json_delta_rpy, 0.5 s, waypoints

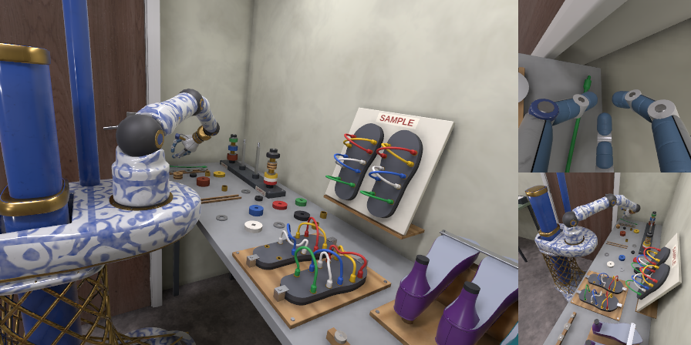R 315 645 77, -52 58 -63, 46 81 38, 21, tips 0 -18 146, 16 9 147, -16 9 146. Base. Camera -50 -770 451, 50 82 -29, 86 -50 9

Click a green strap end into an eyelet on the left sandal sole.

{"arm": {"position": {"x": 1.0, "y": -0.2, "z": -26.4}, "rotation": {"roll": 0.8, "pitch": -0.2, "yaw": -0.2}, "thumb": {"thumb_x": 0.0, "thumb_y": -0.9, "thumb_z": 0.0}, "index": {"index_x": 0.0, "index_y": -0.3, "index_z": -0.6}, "middle": {"middle_x": 0.1, "middle_y": 0.0, "middle_z": 0.0}}, "base": {"forward": 0.0, "left": 0.1, "turn_left": 0.0}}
